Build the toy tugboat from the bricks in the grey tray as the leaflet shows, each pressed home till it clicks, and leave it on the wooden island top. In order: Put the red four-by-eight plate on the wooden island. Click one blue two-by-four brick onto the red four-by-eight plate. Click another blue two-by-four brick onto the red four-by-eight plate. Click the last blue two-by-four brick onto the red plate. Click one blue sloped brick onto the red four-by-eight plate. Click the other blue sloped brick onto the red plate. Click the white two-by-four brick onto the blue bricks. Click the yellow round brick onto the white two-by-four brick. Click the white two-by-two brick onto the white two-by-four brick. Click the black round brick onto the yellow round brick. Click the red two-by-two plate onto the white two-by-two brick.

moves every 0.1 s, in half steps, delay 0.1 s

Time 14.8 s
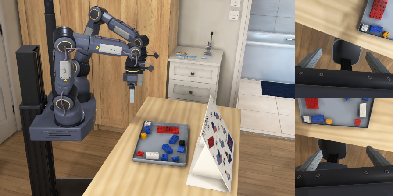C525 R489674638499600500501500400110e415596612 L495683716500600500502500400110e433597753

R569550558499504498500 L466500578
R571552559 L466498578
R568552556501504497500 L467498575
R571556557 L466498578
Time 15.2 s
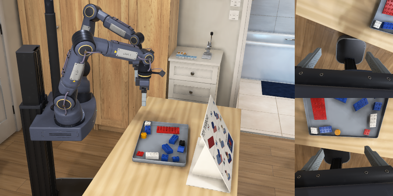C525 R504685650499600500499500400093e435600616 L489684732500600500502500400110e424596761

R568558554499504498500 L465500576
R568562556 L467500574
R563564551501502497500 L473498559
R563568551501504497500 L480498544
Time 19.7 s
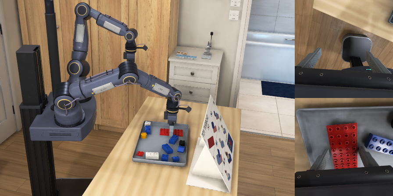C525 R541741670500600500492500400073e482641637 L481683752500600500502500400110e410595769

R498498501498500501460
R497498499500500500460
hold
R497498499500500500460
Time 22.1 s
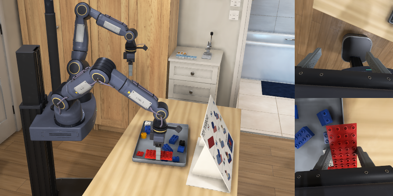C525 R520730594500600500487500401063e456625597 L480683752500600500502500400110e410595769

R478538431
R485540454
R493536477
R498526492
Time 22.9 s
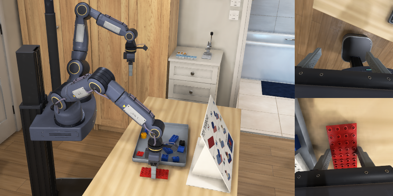C525 R515742577500600500486500401063e456633589 L481683752500600500502500400110e410595769

hold
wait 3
R498498501500500500512
R498494501e494502494
R498476501
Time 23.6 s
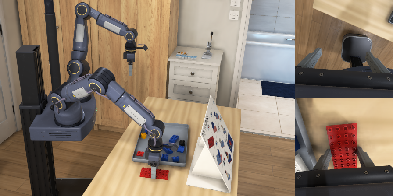C525 R515742577500600500485500401063e456633589 L481683752500600500502500400110e410595769

R499456504500498500500
R506444519500488500500
R512444538500476500469
R520460557500468500500
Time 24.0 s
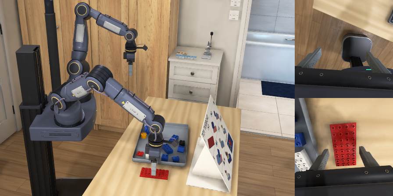C525 R516735579500600500488500401075e454630590 L480683752500600500502500400110e410595769

R524478570500464500500
R526492576500462500500
R527496579500462500500
R527498578500462500500
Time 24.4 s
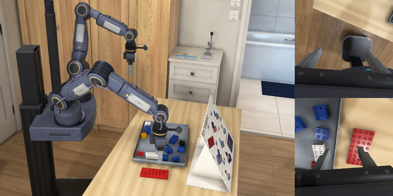C525 R521730592500600500514500401061e456627595 L481683752500600500502500400110e410595769

R529498577500462500500
R529498577502462499500
R526498576500462500500
R526500576500462500500
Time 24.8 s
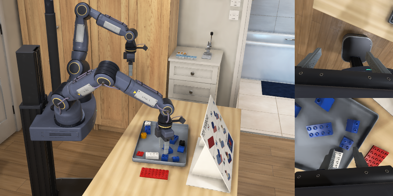C525 R527729608500600500541500409044e461629600 L481683752500600500502500400110e410595769

R529498577499464498500
R526498576500464500500
R527498578500462500500
R527500578502462499500e532526530
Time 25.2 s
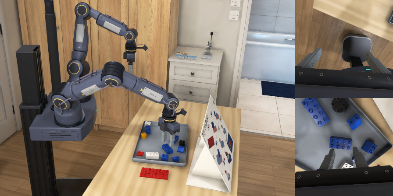C525 R533729624500600500564500423044e468632606 L481683752500600500502500400110e410595769

R528500575502464499500e531528530
R527504573499464498500e532530534
R524508568499466498500e529528537
R516512550500472500500
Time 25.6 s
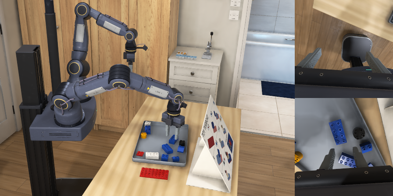C525 R540730640500600500582500443044e474637613 L481683752500600500502500400110e410595769

R510516530500480500500
R504512513
hold
hold
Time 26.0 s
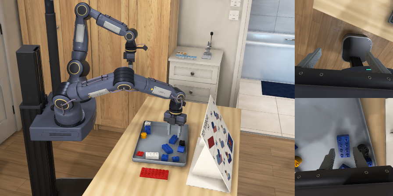C525 R542733648499600500590500456044e478641618 L481683752500600500502500400110e410595769

hold
R498506501
R499514503
R498522501
R498522501
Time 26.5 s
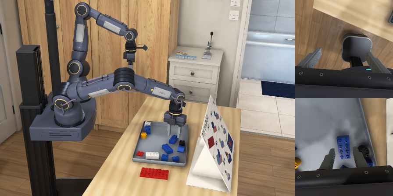C525 R542735648500600500590500456044e478642618 L480683752500600500502500400110e410595769

R497520499
R497512499
R497506499
hold
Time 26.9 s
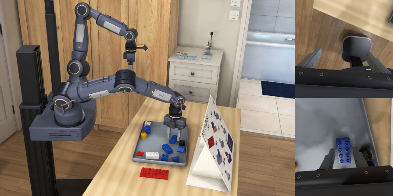C525 R542739648500600500590500456044e479644618 L481683752500600500502500400110e410595769

hold
R498498501500500500460
R498498501500500500460
R498498501500500500460
hold
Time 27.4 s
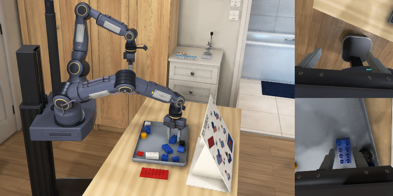C525 R542739648500600500590500456038e479644618 L481683752500600500502500400110e410595769

R498498501500500500469
hold
R498496501
R498478501
R497456497
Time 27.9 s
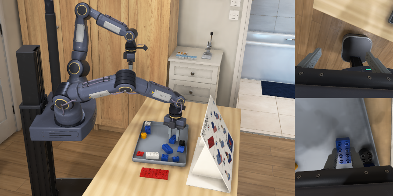C525 R542739648500600500590500456030e479644618 L481683752500600500502500400110e410595769

R491446480500512500500
R483448461500526500500
R475464443500534500500
R472480431500536500500
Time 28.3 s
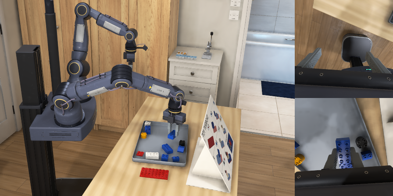C525 R540729643500600500584500446030e476638616 L480683752500600500502500400110e410595769

R470492426500536500500
R468496424500538500500
R468498424500538500500
R468498424500538500500e469486462
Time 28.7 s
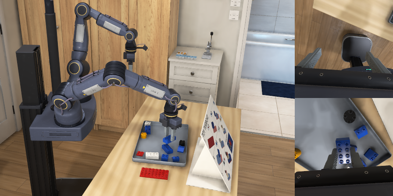C525 R534727627500600500566500425030e469632608 L481683752500600500502500400110e410595769

R468498424500538500500
R468498426500538500500
R469498424500538500500
R469498424500538500500
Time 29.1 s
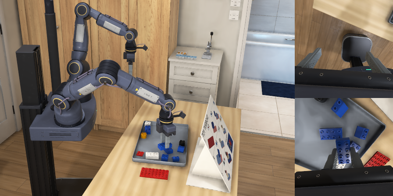C525 R528727611500600500542500409030e462628601 L481683752500600500502500400110e410595769

R468500426500538500500
R468502426500538500500
R468506426500536500500
R471510427500536500500
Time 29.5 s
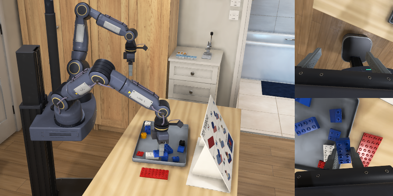C525 R521728596500600500516500401030e456626596 L480683752500600500502500400110e410595769

R472520431500536500500
R475530443500534500500
R483532466500526500500
R491530484498518501500
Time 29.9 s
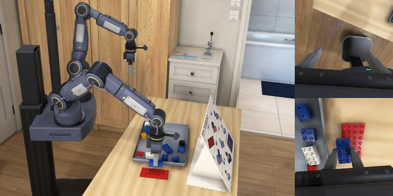C525 R516733582500600500491500400030e453627592 L480683752500600500502500400110e410595769

R496516495497510499500
hold
R498498501500500500500
hold
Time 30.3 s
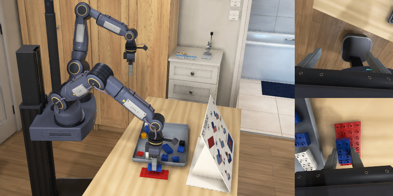C525 R515736581500600500484500401030e454629591 L481683752500600500502500400110e410595769

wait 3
R499498503
hold
R497498503
hold
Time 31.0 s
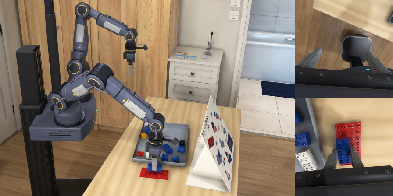C525 R516736581500600500485500401030e455629591 L481683752500600500502500400110e410595769

hold
hold
R501502502
R503504501
R500506500
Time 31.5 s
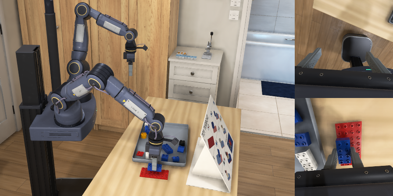C525 R516737581500600500485500401030e455629592 L480683752500600500502500400110e410595769

R498504501
R498504501
R498504501
R498508501
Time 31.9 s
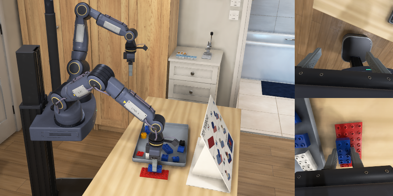C525 R516738581500600500485500401030e455630591 L480683752500600500502500400110e410595769

R498512501
R498520501
R498524501
R498524501
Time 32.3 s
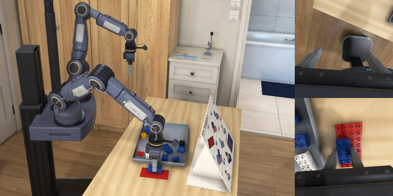C525 R516738581500600499485499401030e456630591 L480683752500600500502500400110e410595769

R498520501
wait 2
R498508501
R498500501502498499512
R498498501
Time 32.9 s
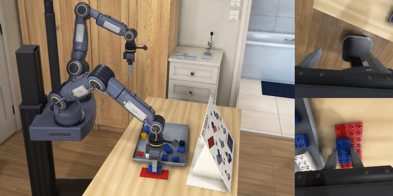C525 R516739581500600499485499401030e456631591 L480683752500600500502500400110e410595769

hold
hold
R496494501
R498476501
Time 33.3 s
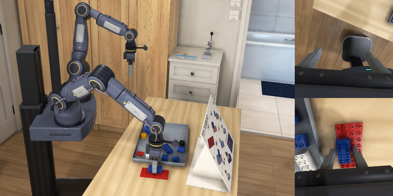C525 R516739581500600500486500401042e456631591 L481683752500600500502500400110e410595769

R498458507500500500525
R496452539500498500500e485470513
R491460576500496500500
R488474600
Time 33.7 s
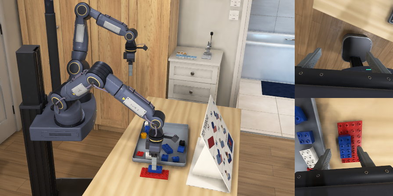C525 R516732584500600500486500401067e453626593 L481683752500600500502500400110e410595769

R489488611500496500500
R488496613500494500500
R488500613500494500500
R487500611500496500500
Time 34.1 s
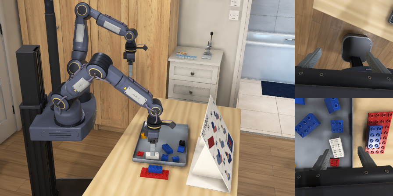C525 R514729606500600500489500401067e453620601 L481683752500600500502500400110e410595769

R488500613500496500500
R488498613500494500500
R488498613e522498541
R487498611502496499500
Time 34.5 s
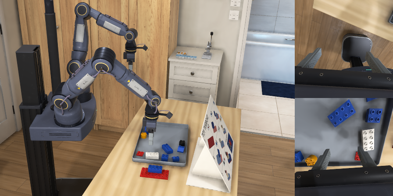C525 R512729630500600499493499400067e457617611 L481683752500600500502500400110e410595769

R487500611502494499500
R488500609500494500500
R488502609500494500500
R489506596
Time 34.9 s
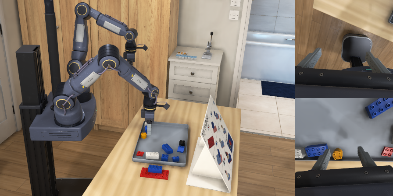C525 R509729653500600500497500400067e462617621 L481683752500600500502500400110e410595769

R490510581502496499500
R495516556
R497518530
R498512513
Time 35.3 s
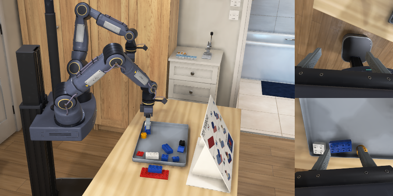C525 R508731671501600500499500400067e466618631 L481683752500600500502500400110e410595769

R497504503
hold
hold
hold
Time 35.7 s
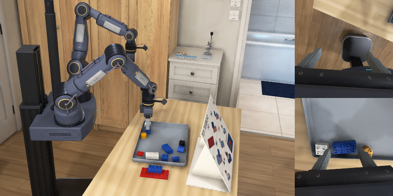C525 R508733672501600500499500400067e467619633 L480683752500600500502500400110e410595769

hold
hold
R499498498
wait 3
R497508499
R497514499
R497516499
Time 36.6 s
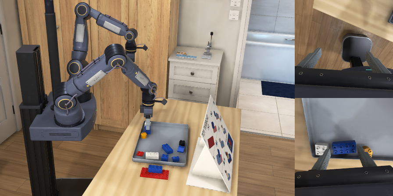C525 R508734672501600500499500400067e468620633 L480683752500600500502500400110e410595769

R497514499
hold
hold
hold
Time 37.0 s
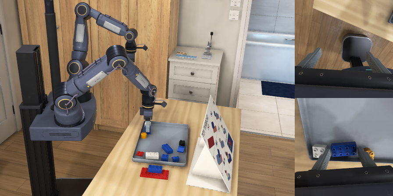C525 R508737672500600500499500400067e469621633 L481683752500600500502500400110e410595769

R497498499500500500460
R498498501500500500460
R498500501500500500460
hold
R499498498500500500460
R499498498500500500490
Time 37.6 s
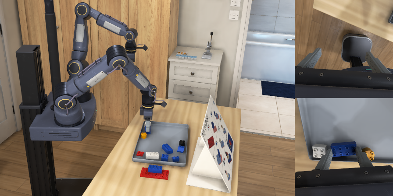C525 R508737672500600500499500400057e469621634 L481683752500600500502500400110e410595769

R497486499500500500490
R498466501500500500490
R500450485500492500500
R501444462500480500500
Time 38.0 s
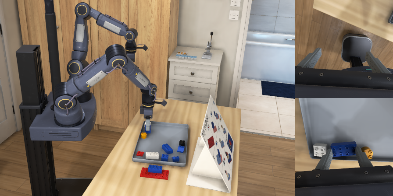C525 R508734672500600500499500400057e467620633 L481683752500600500502500400110e410595769

R502456434500470500500
R504474415500464500500
R505490404498462501500e480504431
R506498401498462501500e481508435
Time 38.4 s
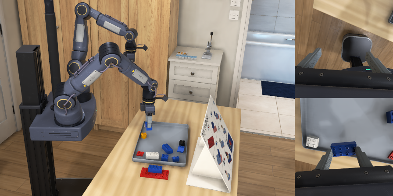C525 R508725660500600500519500402057e461615622 L480683752500600500502500400110e410595769

R505500404500462500500
R505498404500462500500
R506498401500462500500
R506500401500462500500
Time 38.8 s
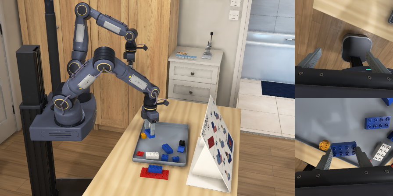C525 R510724639500600500545500411057e456617609 L481683752500600500502500400110e410595769

R505498404498462501500
R504498402497460499500
R506498401499460498500
R505500404500462500500
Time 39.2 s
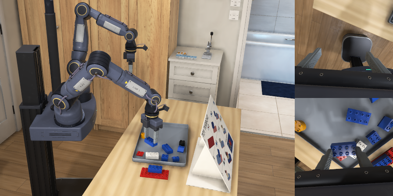C525 R511724619500600500568500427057e451619600 L481683752500600500502500400110e410595769

R505500404500462500500
R506498406500462500500
R505498404498462501500
R504500402497460499500e487530460
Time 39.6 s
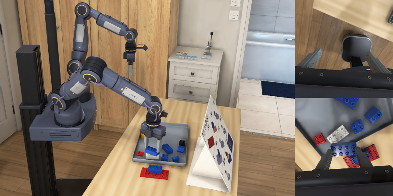C525 R513725598500600500586500449057e448622592 L481683752500600500502500400110e410595769

R504504406499462498500
R504508415500466500500
R504512434500472500500
R503518457497478499500
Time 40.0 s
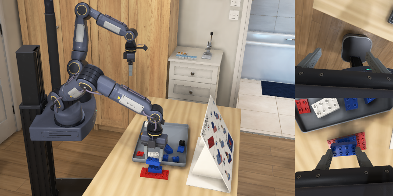C525 R514726579500600500596500474057e446629584 L480683752500600500502500400110e410595769

R500516479497486499500
hold
R497500499
hold
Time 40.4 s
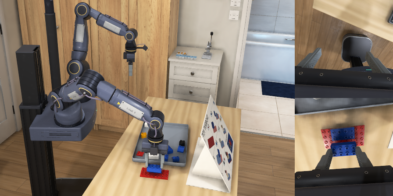C525 R515729573500600499599500484057e446632582 L481683752500600500502500400110e410595769

R498498501
R499502503502498499500
R499510503
R499518503500498500500
R499520503
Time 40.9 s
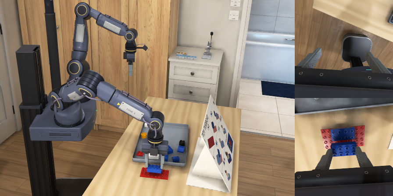C525 R515730573500600500599500485057e446633581 L480683752500600500502500400110e410595769

R499518504
R499514504
R499510504
R499506503
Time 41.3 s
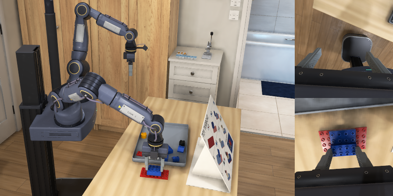C525 R515734573500600500599500486057e448635581 L481683752500600500502500400110e410595769

R499504503
R499502503
R499506503
R498510501
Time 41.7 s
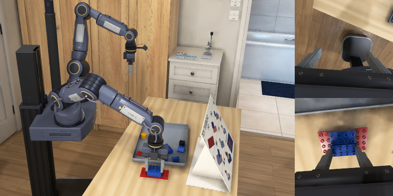C525 R515735573500600500599500486057e448636581 L480683752500600500502500400110e410595769

R498516501
R498524501
R498528501
hold
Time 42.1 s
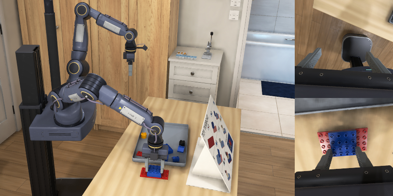C525 R515736573500600499599500486057e449636581 L480683752500600500502500400110e410595769

hold
R499510503
R499500503502500499512
R499498503
hold
